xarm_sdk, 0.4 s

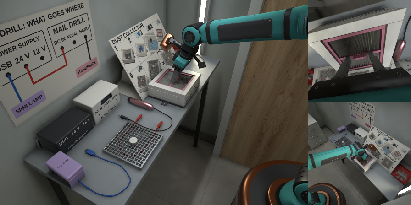R 668 -273 86, 31 -8 -95, 26 96 0, 56. Camera 564 585 621, 18 -76 -63, -97 -23 -1
arm.set_servo_cartesian([667.6, -272.9, 86.1, -179.9, 18.5, 164.7])
arm.set_gripper_position(431)

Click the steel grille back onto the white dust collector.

arm.set_servo_cartesian([660.9, -265.9, 111.9, -180.0, 18.4, 164.7])
arm.set_gripper_position(400)
